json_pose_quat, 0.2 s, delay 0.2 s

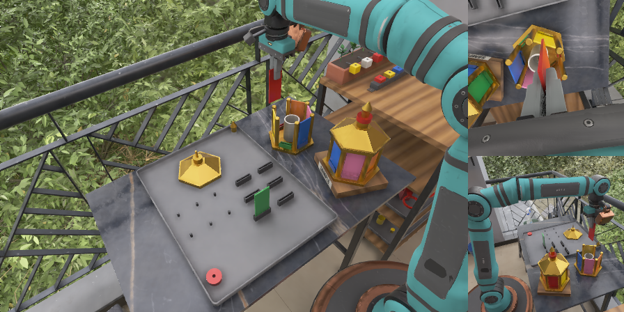R 725 57 998, 0 0 -100, 99 17 0, 3. Camera 5 480 1479, 67 -24 -71, -40 -91 -8
{"arm": {"position": [0.725, 0.057, 0.998], "rotation": [0.001, -0.643, -0.765, 0.002], "gripper": 0.003}}

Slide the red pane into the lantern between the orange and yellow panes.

{"arm": {"position": [0.771, 0.013, 0.973], "rotation": [-0.001, -0.644, -0.765, 0.001], "gripper": 0.000}}
